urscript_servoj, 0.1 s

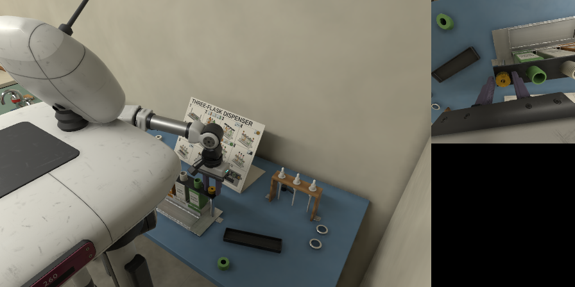R joints -68 108 82 137 72 83 -73, 560 -14 142, -1 1 -100, -8 100 1, 37. Torso joints 627. Base. Camera -49 -482 852, 67 49 -56, 59 -81 -1
servoj([-1.1941, 1.8875, 1.4337, 2.3845, 1.2495, 1.4435, -1.2659])
rq_move(169)
set_torso([0.627])
set_base([0.000, 0.000, 0.0000])

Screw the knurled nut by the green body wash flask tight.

servoj([-1.1948, 1.8948, 1.4370, 2.3852, 1.2459, 1.4377, -1.7494])
rq_move(170)
set_base([0.000, 0.000, 0.0003])
